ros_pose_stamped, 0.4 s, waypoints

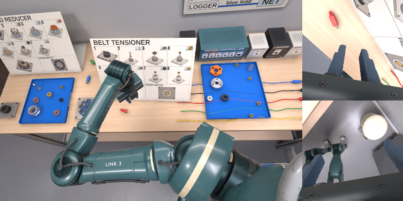R 388 -355 257, 0 0 -100, 0 -100 0, 110. L 162 533 124, 0 1 -100, 93 -36 0, 26. Base. Camera -14 255 790, 28 28 -92, 52 -85 -10
right_pose: {position: {x: 0.3879, y: -0.3545, z: 0.2565}, orientation: {x: 1.000, y: 0.000, z: 0.000, w: 0.000}}
right_gripper: {position: 0.1100}
left_pose: {position: {x: 0.1624, y: 0.5332, z: 0.1239}, orientation: {x: -0.826, y: -0.564, z: -0.002, w: 0.003}}
left_gripper: {position: 0.0259}
base: {forward: 0.0000, left: 0.0000, turn_left: 0.000}

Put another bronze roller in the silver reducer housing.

right_pose: {position: {x: 0.3879, y: -0.3543, z: 0.2562}, orientation: {x: 1.000, y: 0.000, z: 0.000, w: 0.000}}
left_pose: {position: {x: 0.2440, y: 0.4038, z: 0.1134}, orientation: {x: -0.883, y: -0.469, z: -0.001, w: -0.002}}
base: {forward: -0.0001, left: 0.0000, turn_left: 0.000}
